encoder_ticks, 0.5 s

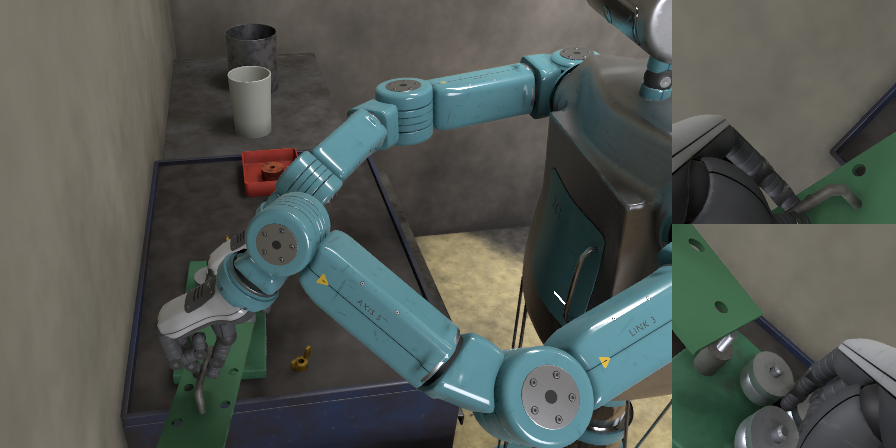R joints 92 -4 -85 55 50 -74 64, 631 49 47, 0 0 -100, 100 0 0, 37, tips 15 12 124, 14 84 125, 6 43 74. L joints 79 27 -42 74 41 -88 26, 660 244 131, 0 0 -100, -100 0 0, 0, tips 15 -37 124, 17 -52 125, 6 -45 63. Torso joints 320. Base. Camera 556 764 688, -7 -82 -57, -100 9 1
3096,2001,1079,2679,2622,1209,2774,37,15,12,124,14,84,125,6,43,74,2944,2361,1574,2889,2520,1043,2342,0,15,-37,124,17,-52,125,6,-45,63,320,0,0,2048

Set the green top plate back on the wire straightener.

3153,2066,1107,2748,2686,1187,2701,36,15,12,124,15,82,125,6,43,74,2949,2336,1566,2894,2502,1028,2381,0,17,-50,119,19,-40,120,6,-45,63,321,0,0,2048
